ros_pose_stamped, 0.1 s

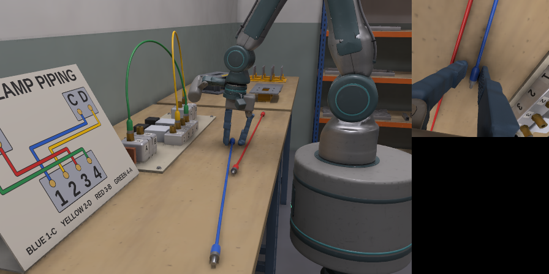R 370 13 12, 10 3 -99, 97 23 11, 27. Base. Camera 21 1154 374, 33 -90 -28, -94 -35 0
pose: {position: {x: 0.3697, y: 0.0126, z: 0.0119}, orientation: {x: 0.617, y: 0.785, z: 0.043, w: 0.032}}
gripper: {position: 0.0271}
base: {forward: 0.0000, left: 0.0000, turn_left: 0.000}

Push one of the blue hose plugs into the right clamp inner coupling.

pose: {position: {x: 0.3696, y: 0.0125, z: 0.0100}, orientation: {x: 0.617, y: 0.785, z: 0.043, w: 0.031}}
gripper: {position: 0.0001}
base: {forward: 0.0001, left: -0.0002, turn_left: 0.000}
